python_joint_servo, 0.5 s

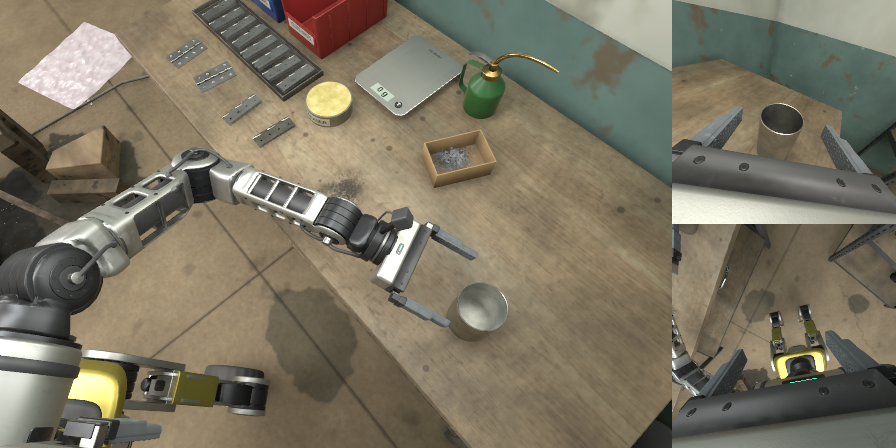R joints 150 11 -97 86 -32 98 -104, 279 15 1243, 0 0 -100, 0 -100 0, 110. L joints 24 59 -23 103 -120 26 3, 585 299 980, 89 -36 -28, -38 -93 -1, 110. Torso joints 385. Camera 467 106 1606, -11 42 -90, 99 9 -8
right.servo_j([2.613, 0.186, -1.701, 1.508, -0.553, 1.716, -1.810])
right.gripper.move(0.110)
left.servo_j([0.410, 1.023, -0.400, 1.803, -2.098, 0.451, 0.048])
left.gripper.move(0.110)
torso.move(0.385)

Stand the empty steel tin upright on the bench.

left.servo_j([0.310, 1.172, -0.287, 1.934, -2.048, 0.457, 0.135])
